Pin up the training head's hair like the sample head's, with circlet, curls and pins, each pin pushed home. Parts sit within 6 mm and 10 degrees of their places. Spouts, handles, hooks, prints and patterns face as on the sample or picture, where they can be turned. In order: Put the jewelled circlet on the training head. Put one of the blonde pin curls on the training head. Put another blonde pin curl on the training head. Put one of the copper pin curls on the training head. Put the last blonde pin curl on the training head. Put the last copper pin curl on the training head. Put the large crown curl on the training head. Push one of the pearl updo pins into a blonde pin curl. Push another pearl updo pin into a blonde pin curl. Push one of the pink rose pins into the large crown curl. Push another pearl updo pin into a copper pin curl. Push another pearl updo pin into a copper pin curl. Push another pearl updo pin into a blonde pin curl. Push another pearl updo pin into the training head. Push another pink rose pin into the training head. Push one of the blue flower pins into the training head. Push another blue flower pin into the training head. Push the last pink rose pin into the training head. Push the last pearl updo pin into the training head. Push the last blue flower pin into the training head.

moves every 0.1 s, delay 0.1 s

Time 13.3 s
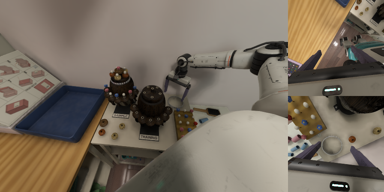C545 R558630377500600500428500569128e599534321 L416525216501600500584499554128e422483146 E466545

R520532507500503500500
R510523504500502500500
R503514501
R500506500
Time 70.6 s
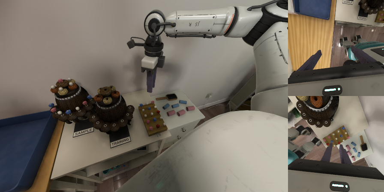C545 R509585343501600500539499592030e582514326 L416525216501600500584499554128e421483146 E466545

R492551496500508501500e490514508
R493551496500508501500e488515508
R493551496500508501500
R492549496500507500500
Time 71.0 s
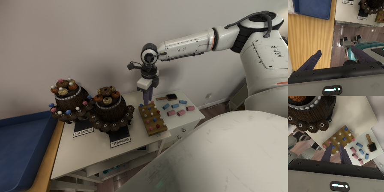C545 R506608341501600500550500586030e577520330 L416525216501600500584499554128e421483146 E466545

R494545497500506500500
R495538498500504501500
R498526498500502501500
R500515500
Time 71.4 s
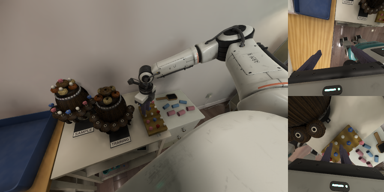C545 R503628340500600499558500581030e570528334 L416525216501600500584499554128e422483146 E466545

R500507500
hold
hold
hold
